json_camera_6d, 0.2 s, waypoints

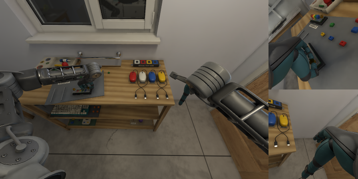R 244 24 472, 0 61 80, 65 -60 46, 96, tips 15 -12 123, 21 106 124, 4 106 125, -13 107 122. L -339 -6 744, -2 64 77, 99 10 -5, 5, tips 18 -32 107, 19 -60 108, 7 -44 65, -10 -42 58. Camera 625, 0 -61 -80
{"right": {"position": [0.244, 0.024, 0.472], "rotation": [-0.756, -0.521, 0.397, 0.655, -0.601, 0.459], "gripper": 0.096, "thumb": [0.015, -0.012, 0.123], "index": [0.021, 0.106, 0.124], "middle": [0.004, 0.106, 0.125], "ring": [-0.013, 0.107, 0.122]}, "left": {"position": [-0.339, -0.006, 0.744], "rotation": [0.109, -0.760, 0.641, 0.994, 0.098, -0.053], "gripper": 0.005, "thumb": [0.018, -0.032, 0.107], "index": [0.019, -0.060, 0.108], "middle": [0.007, -0.044, 0.065], "ring": [-0.010, -0.042, 0.058]}}

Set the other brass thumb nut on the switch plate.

{"right": {"position": [0.244, 0.024, 0.472], "rotation": [-0.756, -0.521, 0.397, 0.655, -0.601, 0.459], "gripper": 0.096, "thumb": [0.015, -0.012, 0.123], "index": [0.021, 0.106, 0.124], "middle": [0.004, 0.106, 0.125], "ring": [-0.013, 0.107, 0.122]}, "left": {"position": [-0.339, -0.003, 0.748], "rotation": [0.107, -0.760, 0.641, 0.994, 0.097, -0.050], "gripper": 0.000, "thumb": [0.018, -0.033, 0.106], "index": [0.019, -0.055, 0.106], "middle": [0.007, -0.044, 0.065], "ring": [-0.010, -0.042, 0.059]}}
